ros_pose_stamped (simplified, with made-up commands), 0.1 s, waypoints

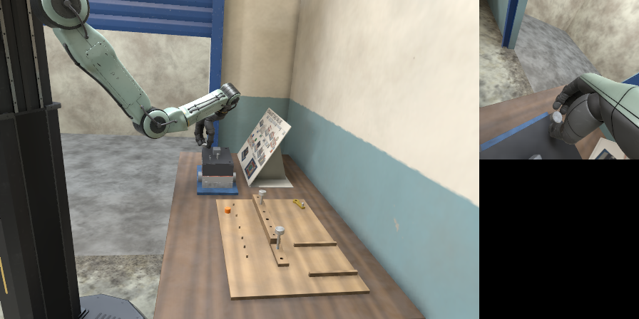R 306 521 941, 0 0 -100, -82 58 0, 30, tips 19 32 148, 31 80 150, 8 80 150, -13 48 80. Base. Camera 748 -782 1343, -20 92 -32, 97 23 7
pose: {position: {x: 0.3059, y: 0.5209, z: 0.9408}, orientation: {x: 0.460, y: -0.888, z: 0.001, w: 0.000}}
gripper: {position: 0.0297}
thumb: {thumb_x: 0.0192, thumb_y: 0.0316, thumb_z: 0.1485}
index: {index_x: 0.0305, index_y: 0.0804, index_z: 0.1499}
middle: {middle_x: 0.0084, middle_y: 0.0804, middle_z: 0.1498}
ring: {ring_x: -0.0135, ring_y: 0.0482, ring_z: 0.0797}
base: {forward: 0.0000, left: 0.0000, turn_left: 0.000}

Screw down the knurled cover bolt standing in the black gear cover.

pose: {position: {x: 0.3061, y: 0.5209, z: 0.9406}, orientation: {x: 0.456, y: -0.890, z: -0.002, w: 0.001}}
gripper: {position: 0.0241}
thumb: {thumb_x: 0.0192, thumb_y: 0.0356, thumb_z: 0.1485}
index: {index_x: 0.0305, index_y: 0.0764, index_z: 0.1499}
middle: {middle_x: 0.0084, middle_y: 0.0766, middle_z: 0.1498}
ring: {ring_x: -0.0134, ring_y: 0.0482, ring_z: 0.0792}
base: {forward: 0.0000, left: -0.0001, turn_left: 0.001}
